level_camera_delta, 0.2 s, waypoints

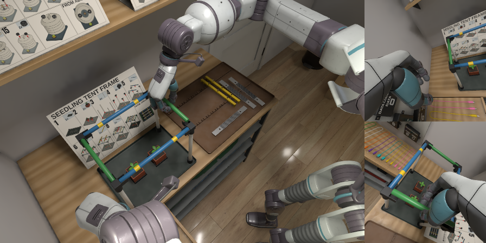R -57 674 548, 17 97 15, -73 22 -65, 9, tips 21 45 153, 33 74 154, 9 74 154. L -160 567 112, 0 100 0, 92 0 -39, 36, tips 21 -30 154, 34 -86 155, 9 -86 154. Base. Camera 1003, -1 82 57, 100 1 0

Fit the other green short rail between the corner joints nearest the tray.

R501503501499499500491t505535485i497483494m499484493 L500499500500500500499t500501500i500499500m499500500 B500500500
